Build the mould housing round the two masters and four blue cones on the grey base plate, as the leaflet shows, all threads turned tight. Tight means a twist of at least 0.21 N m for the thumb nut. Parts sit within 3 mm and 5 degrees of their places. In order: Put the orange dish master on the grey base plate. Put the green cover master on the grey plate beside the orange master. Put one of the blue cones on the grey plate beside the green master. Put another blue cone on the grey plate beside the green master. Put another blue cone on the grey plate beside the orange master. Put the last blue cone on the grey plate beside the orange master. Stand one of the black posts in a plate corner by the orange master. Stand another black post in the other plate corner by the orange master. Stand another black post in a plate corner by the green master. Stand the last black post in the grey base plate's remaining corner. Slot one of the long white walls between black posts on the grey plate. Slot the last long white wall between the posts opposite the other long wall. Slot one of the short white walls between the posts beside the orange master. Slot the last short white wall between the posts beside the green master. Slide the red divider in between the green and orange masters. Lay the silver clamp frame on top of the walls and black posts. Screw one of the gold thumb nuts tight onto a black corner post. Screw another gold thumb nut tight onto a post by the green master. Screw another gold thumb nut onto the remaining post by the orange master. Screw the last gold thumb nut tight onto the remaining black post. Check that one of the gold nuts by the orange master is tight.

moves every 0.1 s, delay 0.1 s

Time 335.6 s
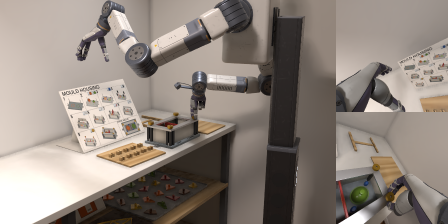C513 R532629783500600500502500600026t510526624i524567626m506568626r490543556l478542551e615582755 L422549717500600500592500460096t515512623i521394624m504394625r487393622l472396602e476541642

R500500500t504498500m500502499r500498507l500498506
Rr500499504l500499504
R500498500t501500500e500499504
R500488500r500500502l501500502
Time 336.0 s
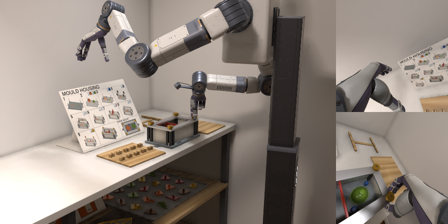C513 R532629783500600500502500600033t515523624i524571626m506571625r490540562l478539557e615582755 L422549717500600500592500460096t515512623i521394624m504394625r487393622l472396602e476541642

R499478499500499500500r500500502
R496476494500493500500
R492481488500485500500r500500502l500500502
R486490480500476500500r500500502
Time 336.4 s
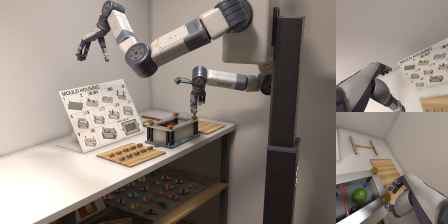C513 R531621781500600500495500600034t515522624i524571626m506571625r490540564l479539558e616582758 L422549717500600500592500460096t515512623i521394624m504394625r487393622l472396602e476541642

R481496474500468500500e505493522
R479500471500464500500e503491526
R479500470500464500500e500491527
R479500470499464500500
